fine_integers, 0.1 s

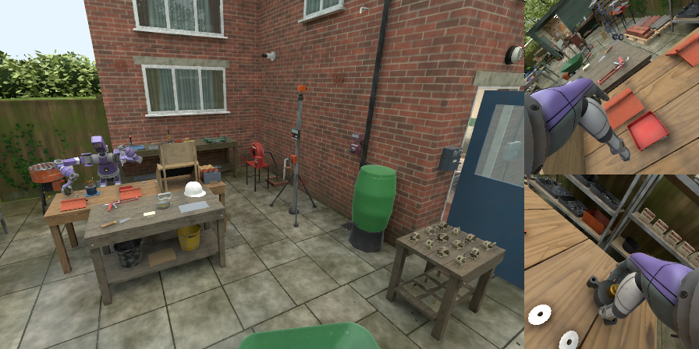R 480 -389 809, 2 0 -100, 21 -98 1, 49, tips 15 13 125, 24 77 126, 7 77 125, -10 43 56. L 499 253 1098, 0 0 -100, -100 0 0, 72, tips 15 12 123, 15 -106 124, 6 -44 74, -10 -40 66. Base. Camera 4045 544 2097, -85 40 -34, 42 91 1
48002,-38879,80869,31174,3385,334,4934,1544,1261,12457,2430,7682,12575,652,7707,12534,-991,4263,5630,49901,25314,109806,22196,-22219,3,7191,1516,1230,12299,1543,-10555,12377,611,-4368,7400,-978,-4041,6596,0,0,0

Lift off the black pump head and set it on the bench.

47937,-39956,78864,31162,3383,416,3432,1623,3307,12147,2289,6546,12406,623,6545,12224,-986,4186,5683,49886,25328,109858,22194,-22223,3,7188,1510,1201,12308,1565,-10569,12420,613,-4367,7390,-977,-4042,6586,-3,9,0
